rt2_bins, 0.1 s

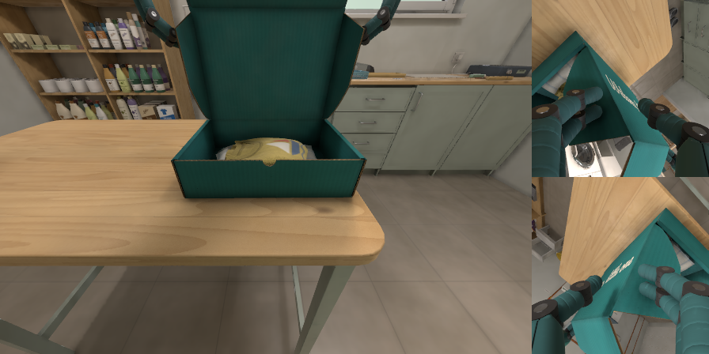R 653 -158 260, 13 57 -81, -71 -52 -48, 40, tips 0 -29 145, 12 28 146, -12 29 147. L 648 149 257, 15 -56 -81, 73 -49 48, 40, tips 0 29 145, 12 -28 147, -12 -28 147. Base. Head 0 34. Camera 196 0 217, 82 0 -57, 0 -100 0

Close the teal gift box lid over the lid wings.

0 124 130 127 129 127 129 175 128 128 128 128 128 128 128 128 128 124 126 127 128 127 128 176 128 128 128 128 128 128 128 128 128 128 128 128 128 128
